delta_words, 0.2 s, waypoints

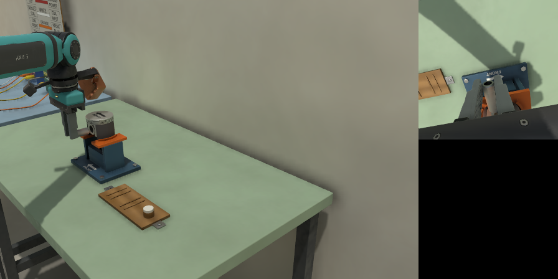R -372 436 1045, 0 100 -1, -67 0 74, 19. Camera 571, 0 40 92, 100 1 0

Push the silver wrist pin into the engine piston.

R right 2 down 1 away 10 tipaway 1 ccw 1 close 18
